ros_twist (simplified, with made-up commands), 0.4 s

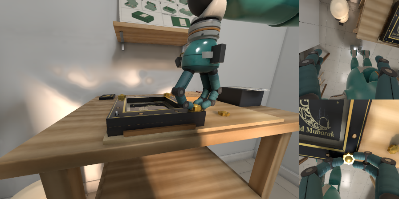R 353 -226 850, 0 0 -100, 6 -100 0, 19, tips 0 -21 130, 12 16 131, -12 15 131. L 359 192 1070, 0 0 -100, 0 -100 0, 126, tips 0 75 145, 12 -74 147, -12 -74 147. Base. Camera 178 -35 926, 91 -36 -22, -37 -93 0

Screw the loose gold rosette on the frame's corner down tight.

right_twist: {linear: {x: 0.001, y: 0.001, z: -0.001}, angular: {x: 0.00, y: 0.00, z: 1.17}}
right_gripper: {position: 0.026}
right_thumb: {thumb_x: 0.000, thumb_y: -0.036, thumb_z: 0.013}
right_index: {index_x: 0.000, index_y: 0.034, index_z: 0.011}
right_middle: {middle_x: 0.000, middle_y: 0.031, middle_z: 0.011}
left_twist: {linear: {x: 0.000, y: 0.000, z: 0.000}, angular: {x: 0.00, y: 0.00, z: 0.00}}
left_gripper: {position: 0.126}
left_thumb: {thumb_x: 0.000, thumb_y: 0.000, thumb_z: 0.000}
left_index: {index_x: 0.000, index_y: 0.000, index_z: 0.000}
left_middle: {middle_x: 0.000, middle_y: 0.000, middle_z: 0.000}
cmd_vel: {linear: {x: 0.000, y: 0.000}, angular: {z: 0.000}}
